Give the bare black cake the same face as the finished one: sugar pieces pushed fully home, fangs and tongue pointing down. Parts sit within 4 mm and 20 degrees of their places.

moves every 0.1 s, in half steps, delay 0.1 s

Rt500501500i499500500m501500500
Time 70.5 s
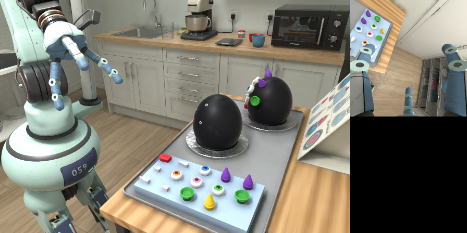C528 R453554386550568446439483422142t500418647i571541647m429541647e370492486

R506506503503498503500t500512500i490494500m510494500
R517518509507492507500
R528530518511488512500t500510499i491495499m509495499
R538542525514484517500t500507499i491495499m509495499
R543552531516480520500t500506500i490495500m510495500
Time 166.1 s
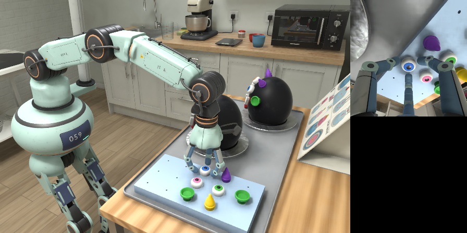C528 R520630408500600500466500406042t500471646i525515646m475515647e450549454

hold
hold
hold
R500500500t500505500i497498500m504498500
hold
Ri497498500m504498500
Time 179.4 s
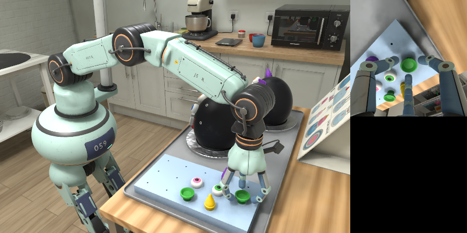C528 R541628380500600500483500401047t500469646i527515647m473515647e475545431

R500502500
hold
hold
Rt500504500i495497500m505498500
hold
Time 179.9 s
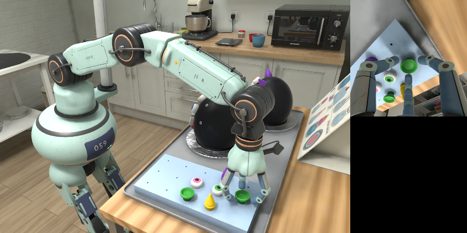C528 R541628380500600500483500401045t500469646i526515647m473515647e475545431

Rt500504500m505498500
Rt500504500i495497500m505497500
Rt500504500i495497500m505497500
Rt500504501i498499500m502499500
Rt500499500i498499499m502499499
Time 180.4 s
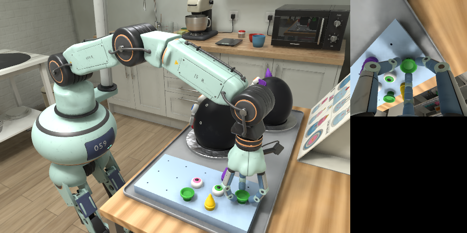C528 R541628380500600500483500401034t500475647i521512647m478513647e475545431

Rt500510495i484491492m516491492
Rt500521489i471484482m528484482
R500500500t500529484i464480473m536479473
R500496500i465481474m535480474
R500482500t500527485
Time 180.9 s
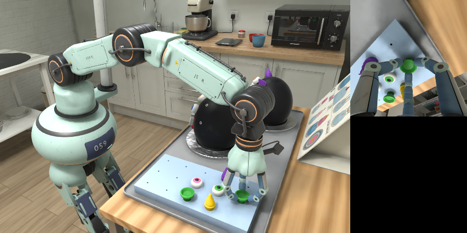C528 R542628380500600500483500401028t500478645i519510646m480511646e475545431

R501468501i466482475
R503460506499500501500
R505460514494498503500
R511456531489496505500
R516448551484494510500
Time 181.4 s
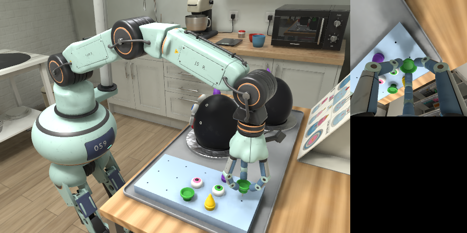C528 R543618383498600495485495401028t500478645i519510646m480511646e475538435

R522444573480494514500
R526446586477494514500
R526448594477492511500
R525450598477492511500
R522456598480492511500
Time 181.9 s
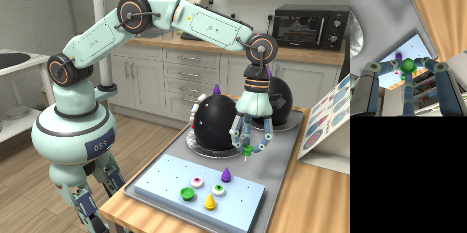C528 R548603406488596474493473404028t500478645i519510646m480511646e478525453

R522460601480492511500
R519462604479492509500
R516464606477492508500
R513466606477492508500
R510470606477492508500
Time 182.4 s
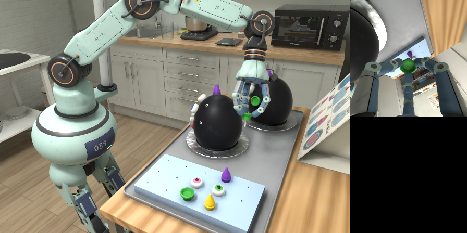C528 R552593433483587453503453412028t500478645i519510646m480511646e480520472

R507474609476490506500
R503478610476490506500
R499484612476492506500
R496492612476492506500
R490502612473490506500
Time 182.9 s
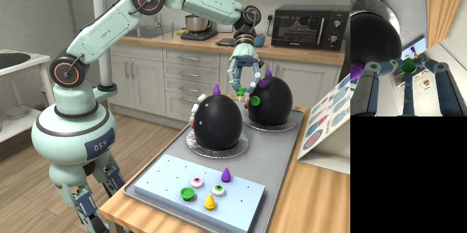C528 R553587463484573433513435425028t500478645i519510646m480511646e481520491

R486514610473492506500
R480528607472492508500
R476542597470492509500
R472558590467494509500
R471568577469494508500
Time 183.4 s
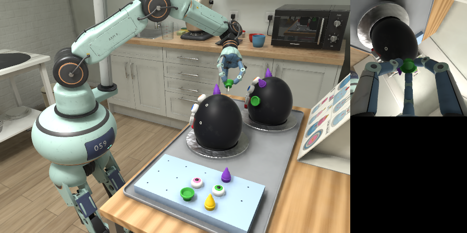C528 R547595490485550415524418448028t500478645i519510646m480511646e484531511

R473568556470496506500
R479560533473498506500t500526486i465483475
R487546512479498507500
R490532498486498505500
R493518487
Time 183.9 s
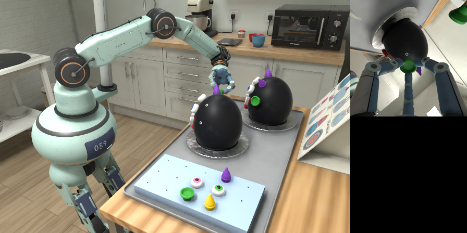C528 R542609498486528405530410469028t500478645i519511646m480511646e487547521

R495510483
R497502489
R499500496
hold
hold
R499500493
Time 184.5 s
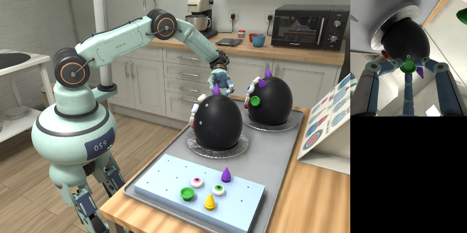C528 R541610496485528405530410469028t500478645i519511646m480511646e487546520

R497500489
R496502487
R496502487
R497502489
R499502490
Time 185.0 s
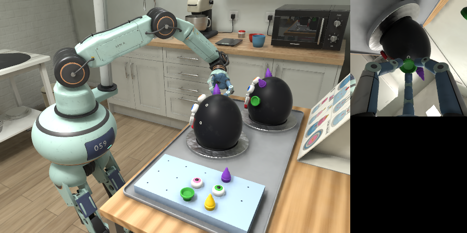C528 R540611493485528405530410469028t500478645i519511646m480511646e487544518

R499504490
R499504487
R498504486
R496504484
R498504483
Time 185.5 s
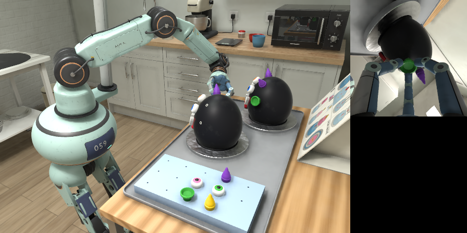C528 R540612489485528405530410469028t500478645i519511646m480511646e488543517

R499504482
R496504484
R496504487
R498504486
R498504483m535481475
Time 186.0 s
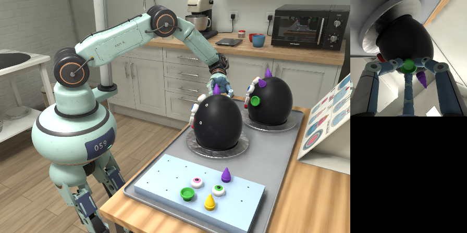C528 R539612487486527405530410469028t500478645i519511646m480511646e488542515

hold
hold
R499502490
R499500496
R501498501
R501498504
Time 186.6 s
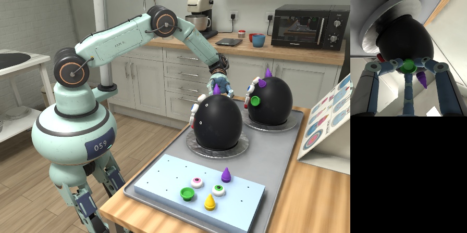C528 R540612487485528405530410469028t500478645i519511646m480511646e488543515

R500498506
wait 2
Rt500514494i481490490m520490490
Rt500499500i499500500m501500500
Rt500498500i502501500m498501500
Rt500496500i503502500m497502500
Rt500492500i508505499m493504499
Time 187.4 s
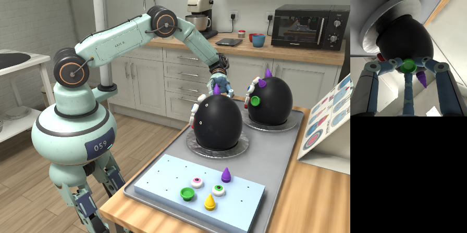C528 R540612487485528405530410469034t500475646i521512647m478513647e488543516

Rt500491501i508505500m493504500
Rt500494501
hold
R503496509
R505490526
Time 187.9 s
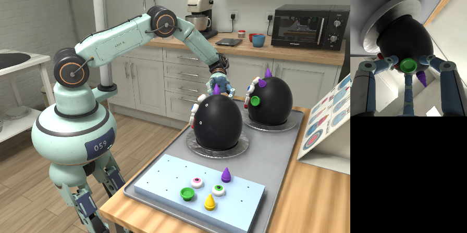C528 R540612488485528405530410469051t500467647i529517646m471516646e488543516

R502478534507502499500
R498460530517502498500
R491436514527504496500
R485416493531508495500
R478404468534510495500
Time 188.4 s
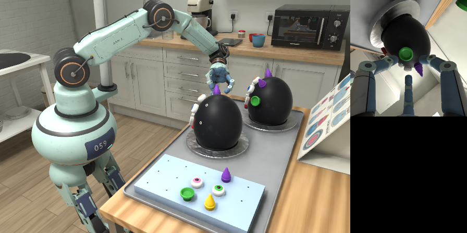C528 R539601494484542410527415455051t500467647i529517646m471517646e482529514

R473408448537510495500
R471422431537510495500
R472440413536512494500
R480462398533512494500
R489484389531512492500
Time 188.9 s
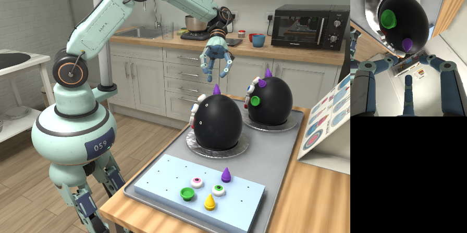C528 R531582476480570431518433428051t500467647i529517646m471517646e467505494

R497498387528512492500
R501508385528510492500
R504516391527510491500
R505524393526510489500
R505532393523510489500
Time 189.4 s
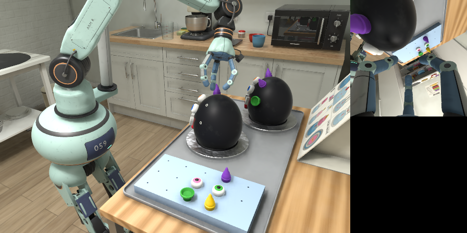C528 R531584447480587455505455411051t500467647i529517646m471517646e463502476

R504538394523510489500
R505544395523510486500
R505548401523508486500
R504554402524508485500
R502562407524508485500
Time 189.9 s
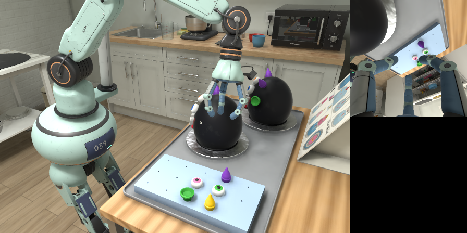C528 R533596420487597478493477403051t500467647i529517646m471517646e465508459

R502562418522508485500
R502562432520508486500
R501556452516506488500
R499550470513504490500
R499540484
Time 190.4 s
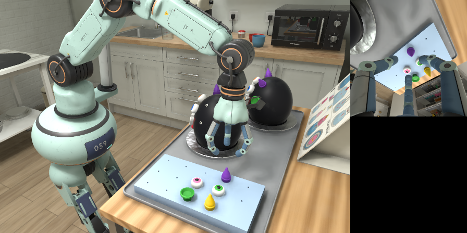C528 R534612402498600498484497401051t500467647i529517646m471517646e468518445

R500528494503502497500
R500518500
R500508500
hold
hold
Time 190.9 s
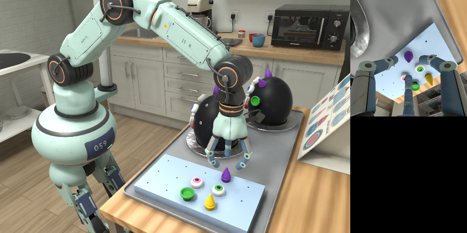C528 R535618400500600500483500401051t500467647i529517646m471517646e468520443

R499518501t500505500i496498500m504498500
R499538501
R500546500i496498500m504498500
R500546500t500504499i495497499m505497499
R500536500t500510496i488493495m512493495
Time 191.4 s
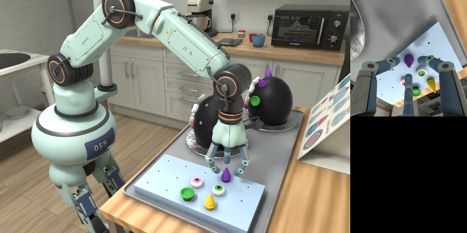C528 R535625400500600500483500401042t500471647i525515646m475515646e471524442

R500528500t500503499i496498499m504498499
R500516500t500497501i503501501m497502501
R500510500
hold
Rm498501501
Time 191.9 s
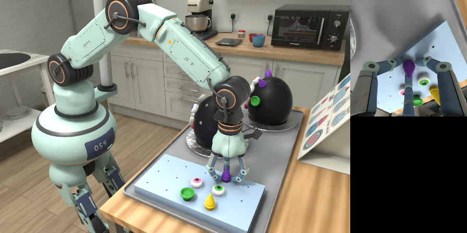C528 R535631400500600500483500401038t500473646i523513646m477514646e472526441

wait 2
Rt500504500i496499500m504498500
hold
Rt500504500i496498500m504497500
Rt500504500i497498500m504497500
Rt500504500i497498500m504497500
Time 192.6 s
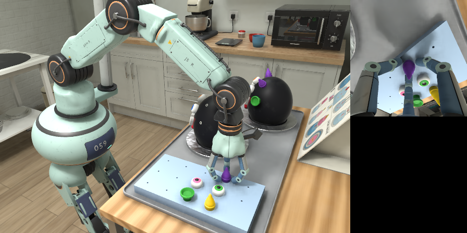C528 R535631400500600500483500401032t500476646i521512646m479512647e472526441

Rt500504500i497498500m504498500
Rt500504500i497498500m505498500
Rt500504500i496498500m500500499
Rt500505498i493496497m508496496
Rt500515492i480488488m522487487
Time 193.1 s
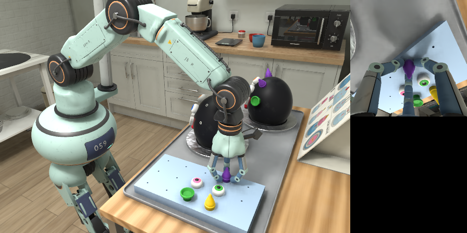C528 R535631400500600500483500401024t500481647i518510647m482510647e472526441

Rt500520489i475485483m527484482
Rt500519490i476486484m526485483
R500492500i476487485
R500476500m525486484
R499464501
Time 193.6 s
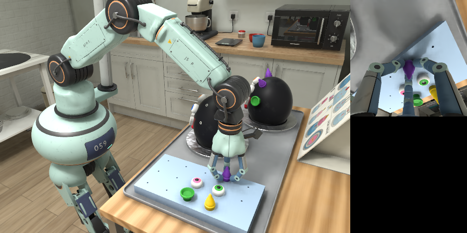C528 R535629400500600500483500401021t500482646i517509645m484509646e471525441

R497460503501500499500
R493456513504500493500
R484450524510498485500
R474442539513498479500
R466434554516498476500t500519489i474487483m526484482
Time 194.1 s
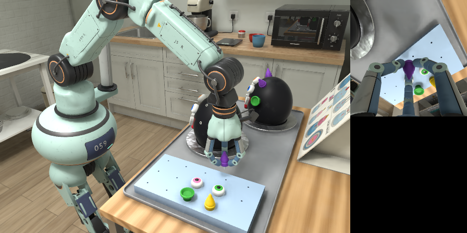C528 R531616406511599506484508402021t500482646i517509645m484509646e462513445

R463434566518500475500t500522487i471485480m529483479
R461434573519500474500t500525485i469484477m532481476
R460436574518498475500t500525484i468482475m533480474
R457438577519498474500
R459444578519500474500t500525485
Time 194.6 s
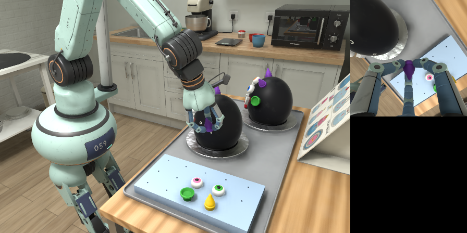C528 R521598426535591521490526404020t500483645i516509645m484509646e443494456

R461446578519500474500
R467454576516500474500
R474468569515500475500
R487486553512500480500
R500502538509500486500t500522487i470484478m531482477
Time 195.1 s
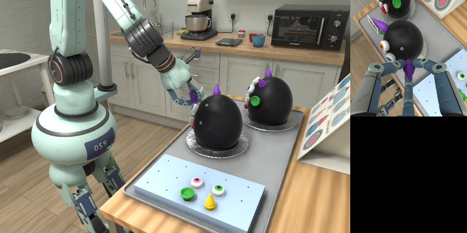C528 R514587445555577532497541409020t500483645i516509645m484509646e428486468

R508512526506498492500t500520489i473486482m528483480
R512516516t500517491i476488485m525485484
R510512507
hold
hold
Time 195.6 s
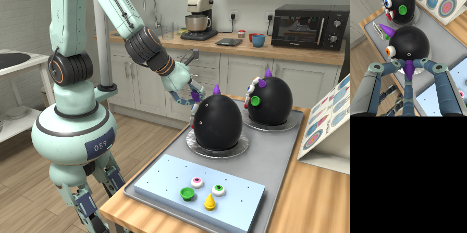C528 R516590449558574535499543410021t500483645i516510645m483509646e430486467

R500500500
hold
R504502502501500499500
R511506506
R515512507
R515514507499502499500
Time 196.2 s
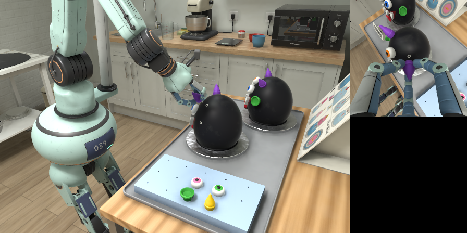C528 R518591450558573535500544410021t500483645i516510645m483509646e431487466

R513512507
R508510506
R507508504
R506506503
R506506503
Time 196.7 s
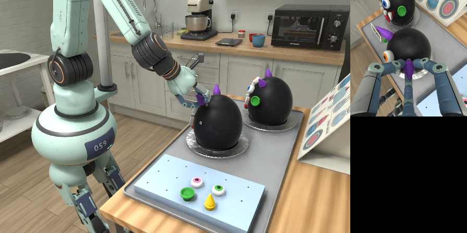C528 R521594451559573534499543410021t500483645i516510645m483509646e434488465

R506506503
R504506504
hold
hold
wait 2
R504504502
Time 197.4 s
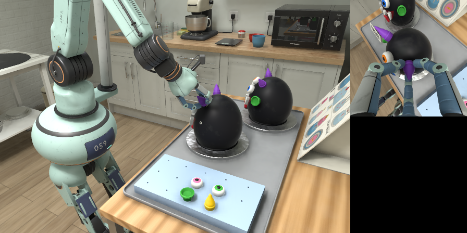C528 R522595452559573534499543410021t500483645i516510645m483509646e435488465

R508510506
R510512507
R508510506t500517491m526486483
R508510506
R508512506
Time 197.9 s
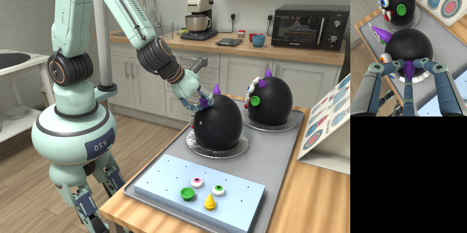C528 R523597453559573534499543410021t500483645i516510645m483510646e437490464

R511514509t500519489i473486481m529484480
R511516509t500522487i471483479m531482478
R513516507t500525485i469481476m533481474
hold
hold
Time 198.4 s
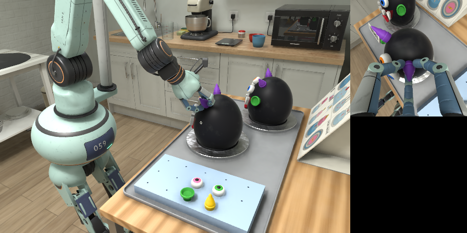C528 R524598453559573534499543410020t500483645i516509645m484509645e438490464

R507508504
R503504503
R499500501
R496496498
R496494498
hold
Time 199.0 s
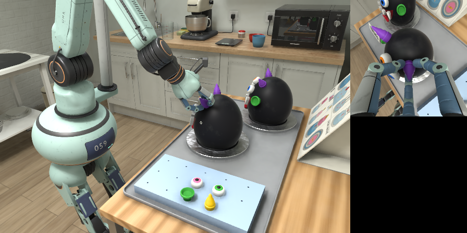C528 R524598453559573534499543410020t500483645i516509645m484509646e437490464

hold
Rt500513493i483490490m519489489
Rt500501500i499500500m501500500
Rt500498500i502501500m498501500
Rt500496500i503502500m497502500
Rt500490500i508504500m492504499
Rt500489501i509505501m491505500
Ri507504501m493504500
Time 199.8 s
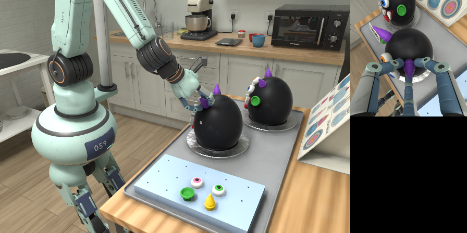C528 R523597453559573534499543410034t500475645i522513646m478513646e437489464

Rt500496501
hold
Rt500499500
R494494497t500499500
R483480491
R475468485
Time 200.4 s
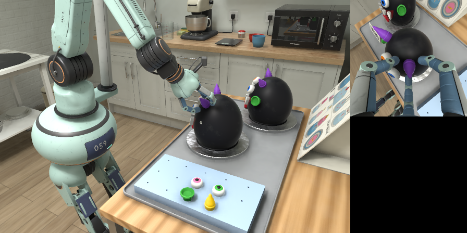C528 R522596452559573534499543410047t500469646i527516646m473516646e435488465

R472464482
R472468477497498503500
R471472467494494508500
R473484448488490514500
R476502426484488518500
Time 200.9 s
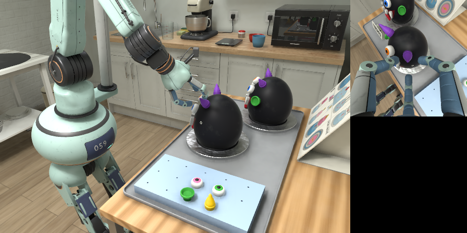C528 R514588445555577533500540408047t500469646i527516646m473516646e428486467

R481518410482488522500
R487528402481488524500
R490534402480488522500
R491538404480488522500
R491542404480488522500
